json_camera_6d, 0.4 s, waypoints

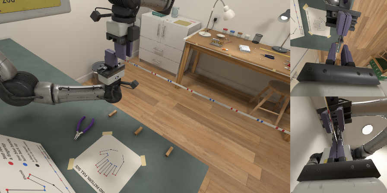R -121 -150 569, 9 -76 -65, 58 -49 65, 0. L -71 -143 531, -9 76 64, 58 -48 65, 18. Camera 632, 9 -76 -65
{"right": {"position": [-0.121, -0.150, 0.569], "rotation": [0.808, 0.438, -0.394, 0.582, -0.488, 0.651], "gripper": 0.000}, "left": {"position": [-0.071, -0.143, 0.531], "rotation": [-0.807, -0.436, 0.399, 0.584, -0.483, 0.652], "gripper": 0.018}}

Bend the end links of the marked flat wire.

{"right": {"position": [-0.120, -0.150, 0.568], "rotation": [0.808, 0.439, -0.393, 0.582, -0.487, 0.652], "gripper": 0.000}, "left": {"position": [-0.074, -0.133, 0.540], "rotation": [-0.806, -0.440, 0.396, 0.584, -0.483, 0.653], "gripper": 0.018}}
